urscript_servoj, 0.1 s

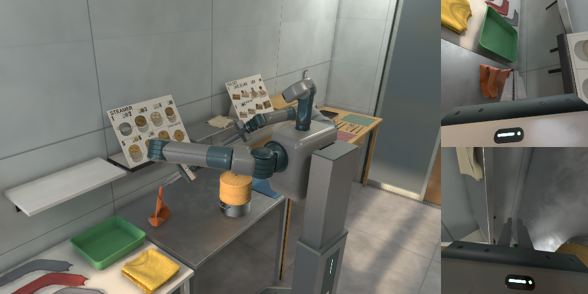R joints 87 49 -92 125 43 -52 -18, 659 -109 312, 65 45 -61, -63 -13 -77, 15. L joints 95 40 -120 123 44 -109 31, 604 371 228, 47 67 -57, 59 25 77, 2. Torso joints 793. Base. Camera -727 1216 1126, 67 -62 -40, -68 -73 1
servoj([1.5125, 0.8593, -1.6071, 2.1866, 0.7556, -0.9077, -0.3094]) # right
rq_move(225) # right
servoj([1.6648, 0.7052, -2.0994, 2.1440, 0.7612, -1.9032, 0.5454]) # left
rq_move(251) # left
set_torso([0.793])
set_base([0.000, 0.000, 0.0000])

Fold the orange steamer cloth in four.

servoj([1.5121, 0.8590, -1.6073, 2.1866, 0.7549, -0.9085, -0.3089]) # right
servoj([1.7626, 0.7274, -2.0972, 2.2417, 0.8725, -1.9328, 0.3921]) # left
rq_move(255) # left
set_base([0.000, 0.000, -0.0001])
